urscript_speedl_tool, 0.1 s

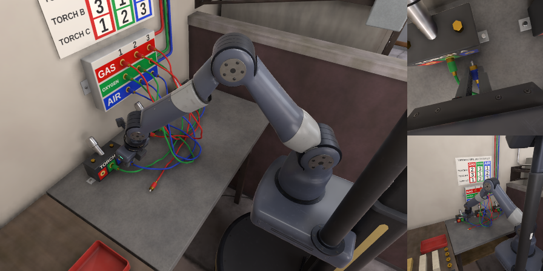R -246 713 610, -32 93 19, 50 0 87, 15. Base. Camera 748, 2 69 73, 100 -3 0

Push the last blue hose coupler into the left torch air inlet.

speedl(in_tool([0.026, 0.003, 0.014, 0.00, 0.00, 0.00]), a=5)
rq_move(255)
set_base([0.000, 0.000, 0.00])
